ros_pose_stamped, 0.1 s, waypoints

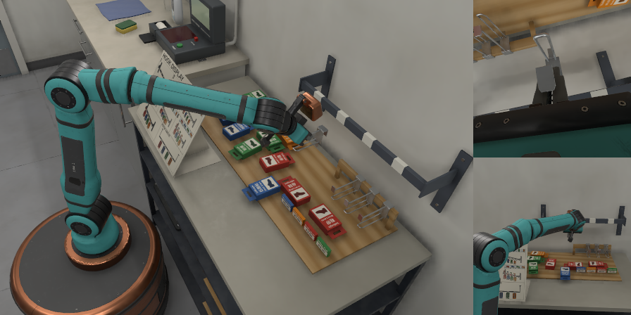R 621 -538 235, 74 -12 -66, 20 98 4, 4. Base. Camera -208 -1056 1031, 51 51 -69, 72 -69 3
pose: {position: {x: 0.6208, y: -0.5379, z: 0.2347}, orientation: {x: 0.098, y: 0.906, z: -0.023, w: 0.411}}
gripper: {position: 0.0041}
base: {forward: 0.0000, left: 0.0000, turn_left: 0.000}

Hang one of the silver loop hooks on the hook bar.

pose: {position: {x: 0.6375, y: -0.4745, z: 0.3152}, orientation: {x: 0.097, y: 0.905, z: -0.021, w: 0.413}}
gripper: {position: 0.0000}
base: {forward: 0.0006, left: -0.0010, turn_left: 0.000}
